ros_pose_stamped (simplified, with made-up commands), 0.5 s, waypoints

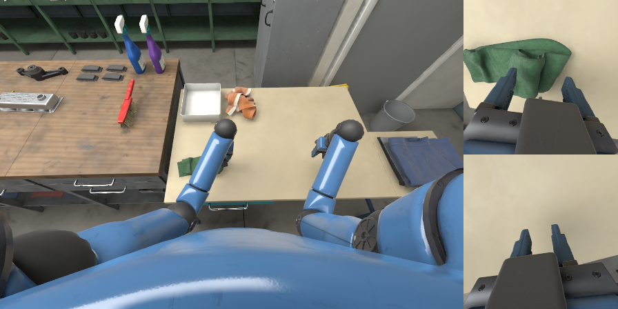R 454 -406 901, 17 -3 -99, -19 -98 0, 35. L 487 32 868, 6 17 -98, -14 -97 -18, 76. Base. Camera 95 -4 1596, 48 -3 -88, -6 -100 0
right_pose: {position: {x: 0.4543, y: -0.4056, z: 0.9012}, orientation: {x: 0.991, y: -0.097, z: 0.086, w: 0.007}}
right_gripper: {position: 0.0351}
left_pose: {position: {x: 0.4872, y: 0.0318, z: 0.8679}, orientation: {x: -0.993, y: 0.073, z: -0.024, w: 0.090}}
left_gripper: {position: 0.0758}
base: {forward: 0.0000, left: 0.0000, turn_left: 0.000}

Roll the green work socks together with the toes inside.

left_pose: {position: {x: 0.4873, y: 0.0294, z: 0.8231}, orientation: {x: -0.989, y: 0.110, z: -0.008, w: 0.095}}
base: {forward: 0.0001, left: 0.0000, turn_left: 0.000}
